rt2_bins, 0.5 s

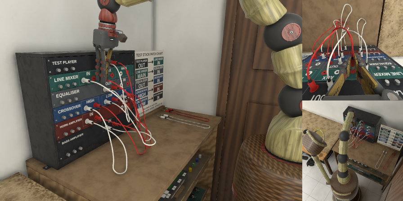R 735 -46 333, 17 -7 -98, 36 93 -1, 12. Base. Camera 396 724 461, 18 -95 -27, -98 -18 0

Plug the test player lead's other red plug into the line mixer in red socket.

0 131 126 129 128 128 128 255 128 128 128
